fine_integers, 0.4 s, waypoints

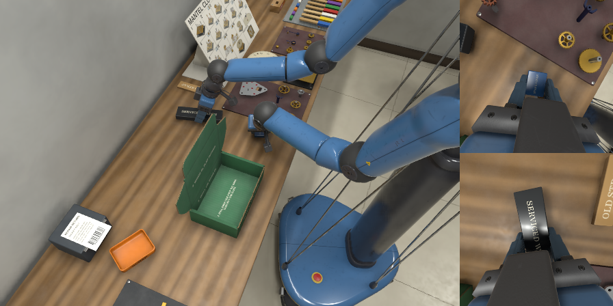R 608 -249 844, 32 -1 -95, -5 -100 0, 50. L 385 -187 848, 2 -46 -89, -100 -4 0, 39. Base. Camera 445 617 1806, 3 -59 -81, -100 -7 1
60772,-24876,84395,30949,-712,5116,4970,38474,-18672,84759,19906,-19183,4916,3881,0,0,0

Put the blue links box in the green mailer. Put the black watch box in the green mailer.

58528,-24393,91927,31001,-243,5147,4671,38389,-15981,92256,20217,-18916,5095,3662,-1,0,1
